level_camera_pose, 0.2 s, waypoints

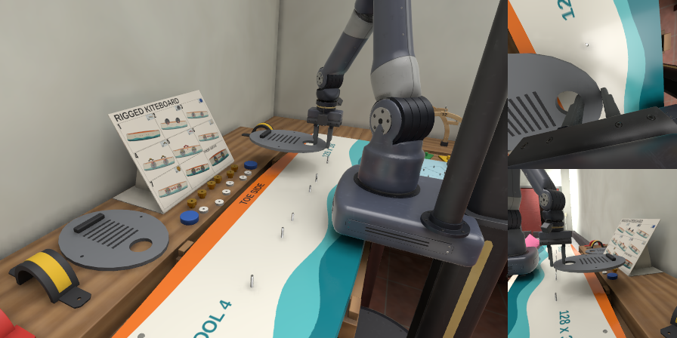R 248 359 1016, 0 100 0, 91 0 -41, 33. Base. Camera 477, 1 42 91, 100 -3 0
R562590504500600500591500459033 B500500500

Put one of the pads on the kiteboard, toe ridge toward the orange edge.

R582595496501600500592499461000 B501499499
